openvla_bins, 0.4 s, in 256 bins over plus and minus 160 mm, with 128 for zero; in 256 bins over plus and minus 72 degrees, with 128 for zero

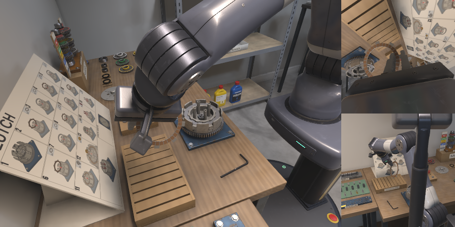R -72 23 438, -33 40 86, -94 -3 -34, 17. Base. Camera 1344, -8 -78 -63

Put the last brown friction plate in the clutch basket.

152 117 159 99 135 113 0 128 128 128
